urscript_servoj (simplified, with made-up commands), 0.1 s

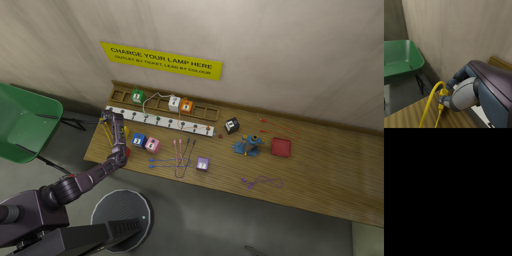R joints 19 35 4 67 73 -59 -12, 543 -323 101, 10 58 -81, 99 -8 7, 2, tips 11 29 104, 13 50 105, 5 38 52, -8 36 47, -18 35 43. Torso joints 815. Base. Camera -254 -595 1387, 34 -16 -93, -46 -89 -1
servoj([0.3373, 0.6041, 0.0740, 1.1772, 1.2824, -1.0326, -0.2027])
rq_move(249)
set_thumb([0.011, 0.029, 0.104])
set_index([0.013, 0.050, 0.105])
set_middle([0.005, 0.038, 0.052])
set_ring([-0.008, 0.036, 0.047])
set_little([-0.018, 0.035, 0.043])
set_torso([0.815])
set_base([0.000, 0.000, 0.0000])

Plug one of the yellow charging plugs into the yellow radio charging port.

servoj([0.3544, 0.6224, 0.0611, 1.1988, 1.2673, -1.0679, -0.1418])
rq_move(254)
set_thumb([0.015, 0.049, 0.096])
set_index([0.018, 0.028, 0.095])
set_ring([-0.008, 0.035, 0.047])
